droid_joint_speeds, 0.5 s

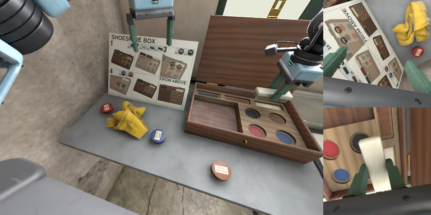R joints 141 32 -102 67 -79 89 -58, 657 -260 133, 9 -1 -100, 100 3 9, 34. L joints 149 19 -94 55 108 -107 83, 621 172 260, -1 0 -100, -70 71 0, 110. Torso joints 299. Base. Head 17 46. Camera 224 23 400, 66 20 -72, 29 -96 0

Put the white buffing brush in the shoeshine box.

[-0.17, -0.15, 0.00, -0.61, 0.00, -0.01, -0.36, 1.00, 0.00, 0.00, 0.00, 0.00, 0.00, 0.00, 0.00, 0.00, 0.000, 0.000, 0.000, 0.000, 0.00, 0.00]
